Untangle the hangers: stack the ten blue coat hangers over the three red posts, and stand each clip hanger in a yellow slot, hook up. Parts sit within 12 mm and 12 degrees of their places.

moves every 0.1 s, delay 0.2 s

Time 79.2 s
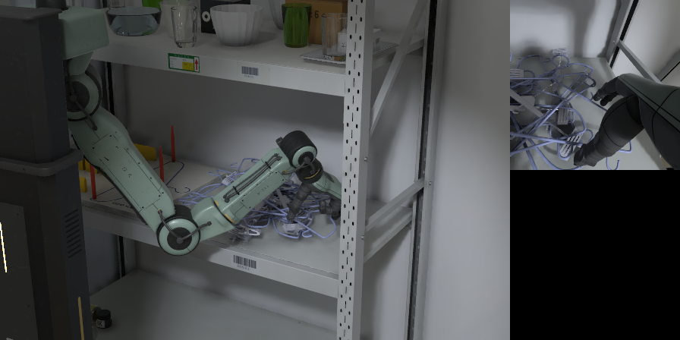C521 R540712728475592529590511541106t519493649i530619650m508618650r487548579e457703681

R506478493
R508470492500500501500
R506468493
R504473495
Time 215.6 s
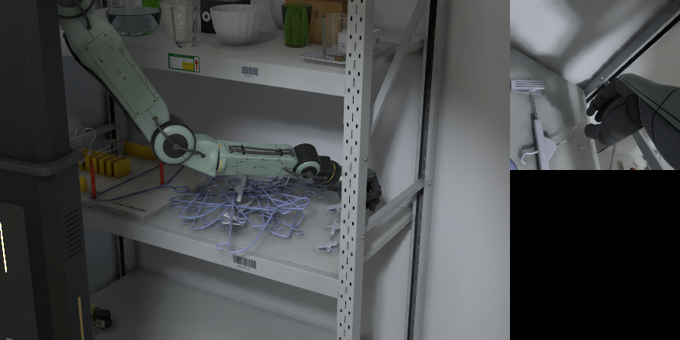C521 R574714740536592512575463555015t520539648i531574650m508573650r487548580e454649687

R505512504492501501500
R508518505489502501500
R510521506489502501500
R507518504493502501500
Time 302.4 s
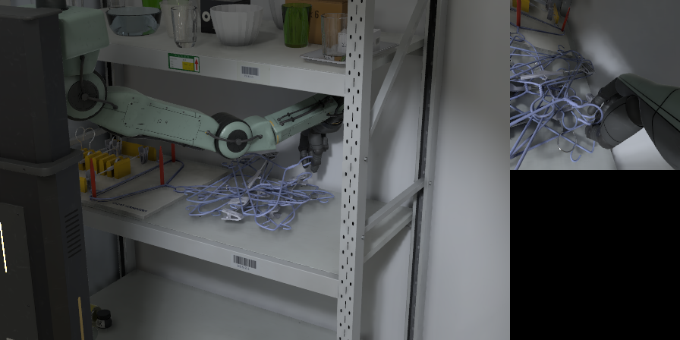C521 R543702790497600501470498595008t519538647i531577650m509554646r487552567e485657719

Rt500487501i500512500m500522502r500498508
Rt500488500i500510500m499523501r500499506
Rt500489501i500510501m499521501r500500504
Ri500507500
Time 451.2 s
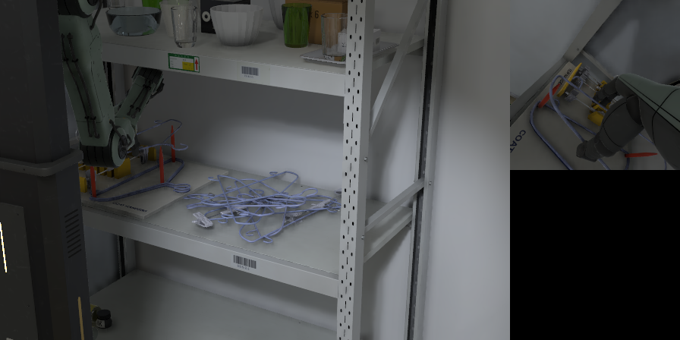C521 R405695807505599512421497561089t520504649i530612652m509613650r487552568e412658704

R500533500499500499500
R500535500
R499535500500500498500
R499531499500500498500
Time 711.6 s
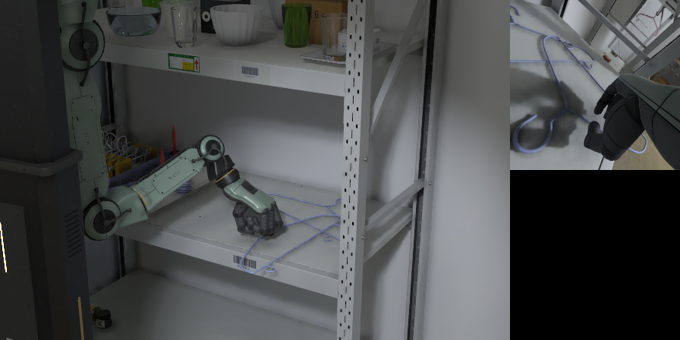C521 R504729723502600500594498466007t522538628i524575630m508552590r486548580e409690674

hold
hold
hold
hold
hold
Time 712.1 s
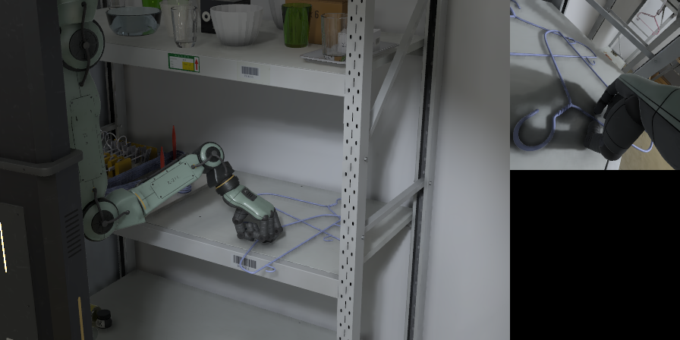C521 R504731723502600501594498466007t522538628i524575630m508552590r486548580e408690674

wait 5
Rt500503500i500497500
Rt500504500i500495500
Rt500504500
Rt500503500i500495500
Rt500503500i501495500
Rt500503500i501495500
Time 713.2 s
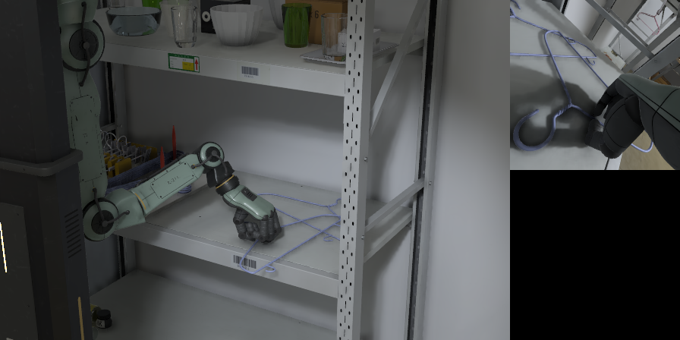C521 R504731723502600501594498466000t522542628i524569631m508552590r486548580e408690674

Rt500503500i501495500
Rt500504500
Rt500504500i500498500
R500501500t500502498i500498498m500500499
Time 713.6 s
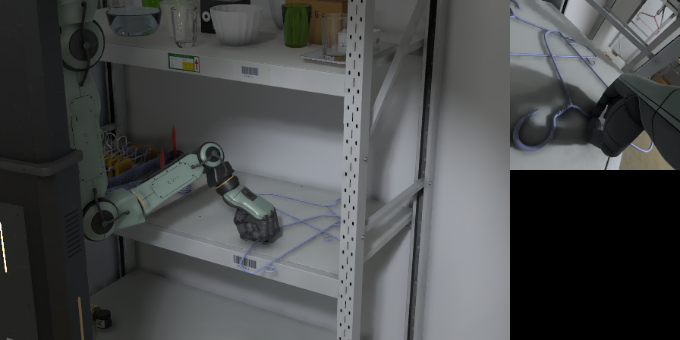C521 R504731723502600501594498466000t522545629i525564631m508552590r486548580e408690674

Rt501502498i501496498m500500497r500500498
R500500500t501503498i501495498m500500497r500500497
Rm500500497
Rm500500498r500501498
Rt500505498m500500498r500501498
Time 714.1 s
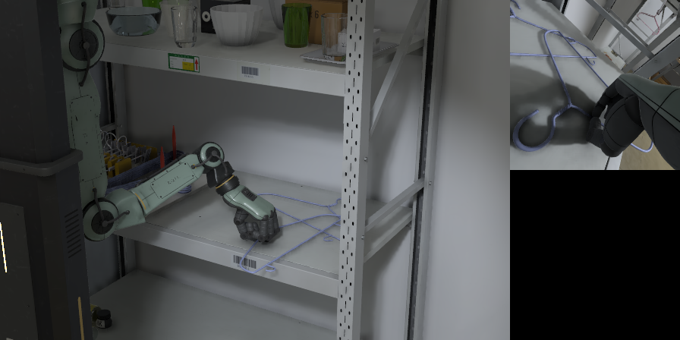C521 R504731723502600501594498466000t522545628i526563631m508553587r486548577e408690674

Ri501495497m500500498r500501498
Rt501506498i501494497m500500498r500500498
R500498500
R500495500t501507497i501493496m500500498r500500498
R501490503
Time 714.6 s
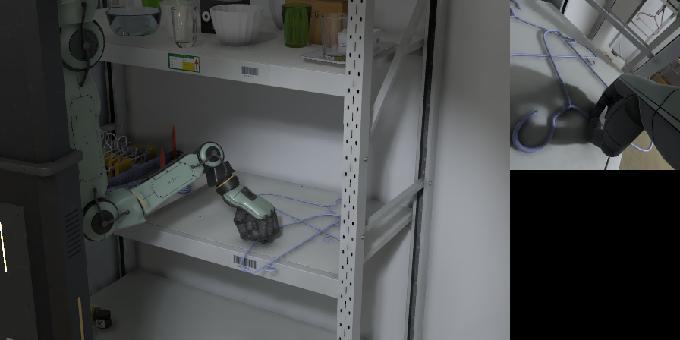C521 R504731723502600501594498466000t522546629i526563631m508553583r486549574e408690674

R502485506t501509496i501492495m500500498r500501498
R503482509
R505482513t501509495i501490494m500500498
R505483515
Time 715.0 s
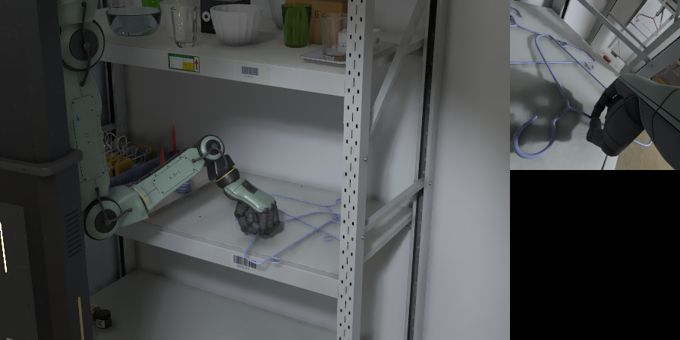C521 R505725726502600501594498466000t522547629i526563631m508553581r486550572e411690677

R505483515t502510495i502489493m500501498r500500499
R504485512
R503490508t502511493i501488492r500501498
R502495505t501513493m500500499
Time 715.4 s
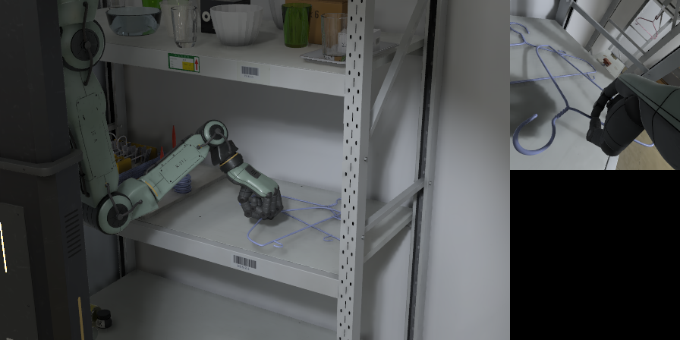C521 R507718732502600500594498466000t523546629i530561631m508554579r486550571e416689682

hold
Rt505509496i501491494
Rt505506497i501494496m500500501r500499501
Rt504504498i499496497m500499503r500499503
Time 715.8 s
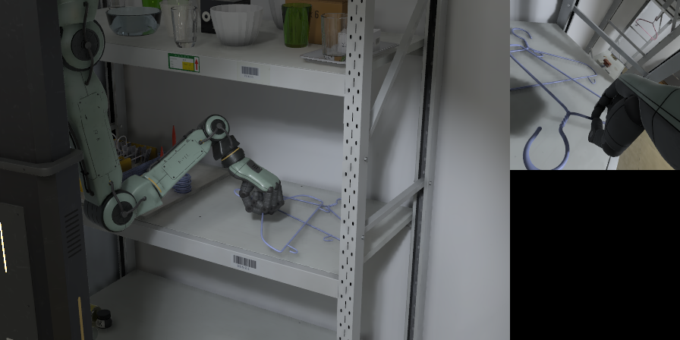C521 R507716733502600500594498466000t520547629i527562631m508554578r486551569e418689683

R498498502m500499504r500499504
R496496505499500498500
R493492511499500495500t504505498m500500503r500499502
R488488519499500493500
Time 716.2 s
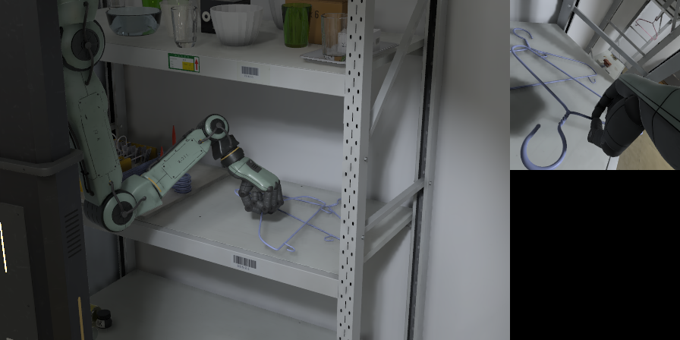C521 R507715734503600500594497466000t520546629i525563631m508552582r486550573e417689684

R484485523498500491500t504506498i501494497m500500501
R484484524498500490500
R484484525498500490500
R483484526498499490500t503507497i502493495m500500499r500500499
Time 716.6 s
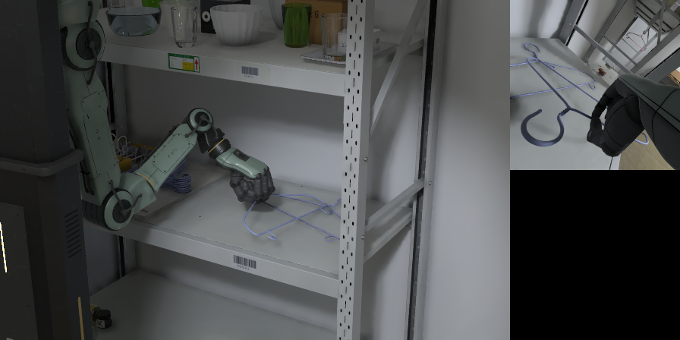C521 R501709743517599497593483466000t522546629i525563632m508552583r486549574e415689686

R483484526499499490500
R483484526499500490500t502508496i502492495m500500499
R486486521498500492500t501509496i501491495m500500499r500501499
R492492513499499496500i500490494m500501498r500501498
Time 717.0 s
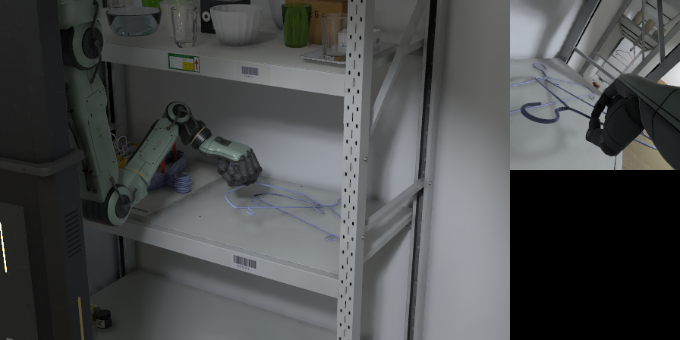C521 R494701755533594495589467467000t523546629i526563632m508552582r486549573e414688691

R496497506500499498500
R499499502t502510495i502489493
hold
Rt501511494i501488492m500500498r500500499
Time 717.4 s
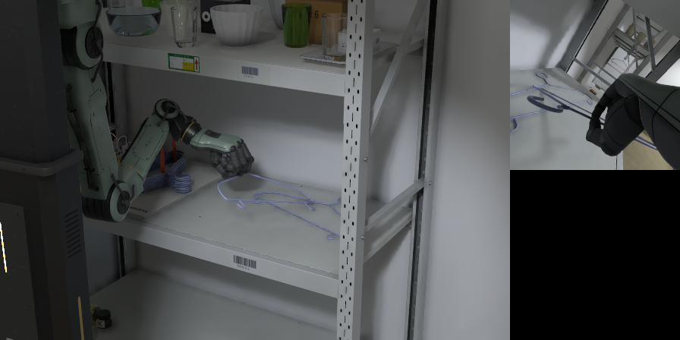C521 R492699759537593494587463468000t523546629i526563632m508553581r486550572e413688693

Rt502513493i495488491
R502502499500501501500t505513493i497487490m500500498r500501498
R506505497501502503500t506511494i500490493
R510510495501502505500t506508496i500493495
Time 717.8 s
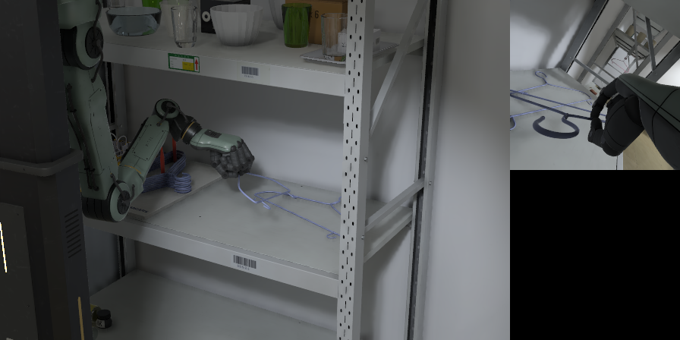C521 R492699759537593494587463468000t519547629i526562631m508553579r486550570e413688693

R515515493502503506500t505505497i501496497m500500502r500499502
R518518492503504508500m500499504r500499503
R519519492503505509500m500499504r500499504
R519519492502505508500
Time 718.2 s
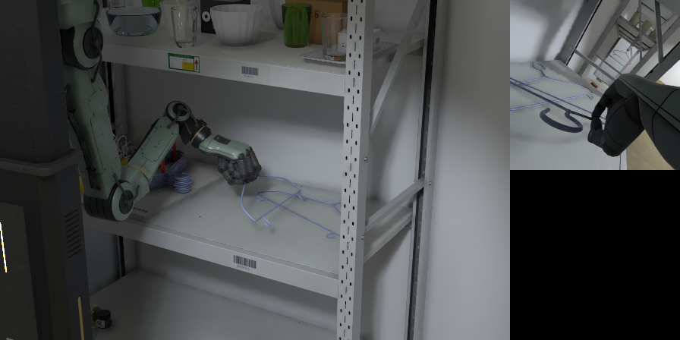C521 R498706756527596496589473463000t520546629i525562631m508553580r486550571e416688694

R518519492502504508500
R518518492502504508500t503507498i501494497m500500501
R519519492503505508500
R518519492503505508500t503508496i501493496
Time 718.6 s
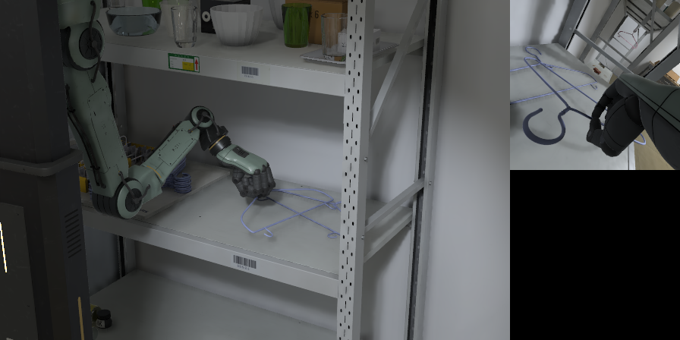C521 R506715752514599497589486456000t522546629i525563631m508552583r486550574e422686696

R517518492502504508500
R513518493501503506500t503509495i502492495m500501499r500500499
R507519497501502503500
R505515502t502511494i502491494m500500498r500500498
